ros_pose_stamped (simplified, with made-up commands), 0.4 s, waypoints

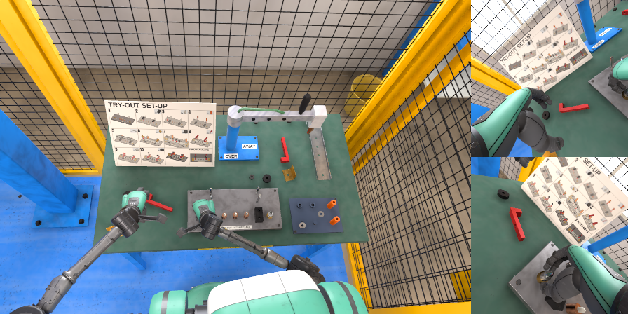R 413 134 50, -1 0 -100, 97 25 -1, 23, tips 15 27 125, 24 65 125, 7 66 125, -10 40 65, -22 40 58. L 413 328 172, 1 -1 -100, -100 0 -1, 68, tips 15 -6 124, 24 -88 125, 6 -89 125, -10 -40 66, -22 -39 60. Base. Camera 39 120 1336, 44 -10 -89, -6 -100 8
right_pose: {position: {x: 0.4131, y: 0.1344, z: 0.0503}, orientation: {x: -0.611, y: -0.792, z: 0.003, w: 0.004}}
right_gripper: {position: 0.0229}
right_thumb: {thumb_x: 0.0146, thumb_y: 0.0275, thumb_z: 0.1247}
right_index: {index_x: 0.0241, index_y: 0.0653, index_z: 0.1253}
right_middle: {middle_x: 0.0067, middle_y: 0.0656, middle_z: 0.1254}
right_ring: {ring_x: -0.0098, ring_y: 0.0404, ring_z: 0.0648}
right_little: {little_x: -0.0216, little_y: 0.0398, little_z: 0.0580}
left_pose: {position: {x: 0.4125, y: 0.3285, z: 0.1715}, orientation: {x: -0.705, y: 0.709, z: -0.005, w: 0.000}}
left_gripper: {position: 0.0678}
left_thumb: {thumb_x: 0.0149, thumb_y: -0.0056, thumb_z: 0.1244}
left_index: {index_x: 0.0237, index_y: -0.0884, index_z: 0.1251}
left_middle: {middle_x: 0.0059, middle_y: -0.0885, middle_z: 0.1253}
left_ring: {ring_x: -0.0100, ring_y: -0.0401, ring_z: 0.0661}
left_little: {little_x: -0.0217, little_y: -0.0392, little_z: 0.0598}
base: {forward: 0.0000, left: 0.0000, turn_left: 0.000}

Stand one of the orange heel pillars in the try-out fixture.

right_pose: {position: {x: 0.4135, y: 0.1322, z: 0.0820}, orientation: {x: -0.611, y: -0.792, z: 0.003, w: 0.004}}
right_gripper: {position: 0.0269}
right_thumb: {thumb_x: 0.0146, thumb_y: 0.0255, thumb_z: 0.1247}
right_index: {index_x: 0.0241, index_y: 0.0682, index_z: 0.1253}
right_middle: {middle_x: 0.0067, middle_y: 0.0676, middle_z: 0.1255}
right_ring: {ring_x: -0.0099, ring_y: 0.0406, ring_z: 0.0650}
right_little: {little_x: -0.0214, little_y: 0.0398, little_z: 0.0582}
left_pose: {position: {x: 0.4127, y: 0.3285, z: 0.1715}, orientation: {x: -0.705, y: 0.709, z: -0.005, w: 0.000}}
left_gripper: {position: 0.0684}
left_thumb: {thumb_x: 0.0149, thumb_y: -0.0055, thumb_z: 0.1244}
left_index: {index_x: 0.0236, index_y: -0.0886, index_z: 0.1250}
left_middle: {middle_x: 0.0059, middle_y: -0.0883, middle_z: 0.1252}
left_ring: {ring_x: -0.0100, ring_y: -0.0402, ring_z: 0.0662}
left_little: {little_x: -0.0215, little_y: -0.0392, little_z: 0.0598}
